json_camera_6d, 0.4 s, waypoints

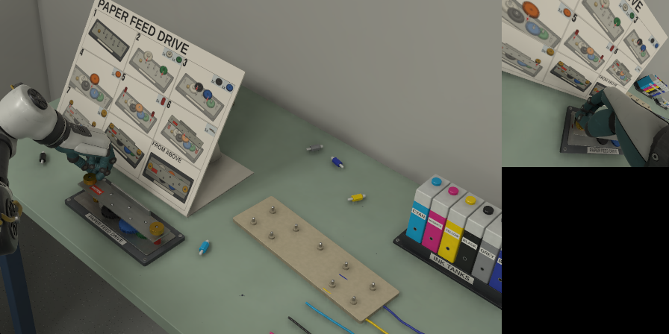R -305 12 1524, -1 76 65, 87 -31 38, 0, tips 29 49 119, 23 55 125, 6 58 125, -10 43 56, -22 42 51. Base. Camera 1042, 5 -77 -63
{"arm": {"position": [-0.305, 0.012, 1.524], "rotation": [-0.485, -0.572, 0.662, 0.874, -0.306, 0.377], "gripper": 0.000, "thumb": [0.029, 0.049, 0.119], "index": [0.023, 0.055, 0.125], "middle": [0.006, 0.058, 0.125], "ring": [-0.010, 0.043, 0.056], "little": [-0.022, 0.042, 0.051]}, "base": [0.000, 0.000, 0.000]}

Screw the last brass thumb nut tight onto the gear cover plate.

{"arm": {"position": [-0.311, 0.016, 1.521], "rotation": [-0.494, -0.563, 0.663, 0.870, -0.306, 0.388], "gripper": 0.035, "thumb": [0.016, 0.018, 0.124], "index": [0.024, 0.069, 0.126], "middle": [0.006, 0.070, 0.125], "ring": [-0.010, 0.040, 0.065], "little": [-0.021, 0.040, 0.059]}, "base": [0.000, 0.000, 0.000]}
